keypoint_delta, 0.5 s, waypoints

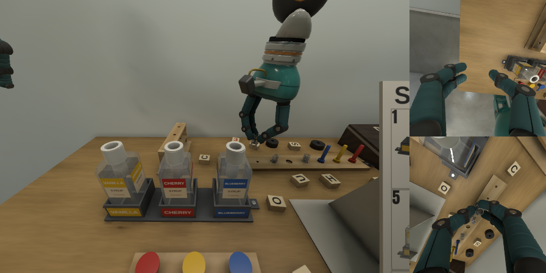R 122 153 277, -5 100 6, -57 -8 82, 6, tips 0 -12 146, 12 9 146, -12 13 147. L -367 28 242, 0 100 0, 100 0 8, 40, tips 0 29 145, 12 -28 147, -12 -28 146. Base. Head 0 30. Camera 287, 0 50 87, 100 0 0

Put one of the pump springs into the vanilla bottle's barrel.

R326428445497499504498500491t500506498i500497499m500493497 L500500500505500500496500500t500500500i500500500m500499500 E499500
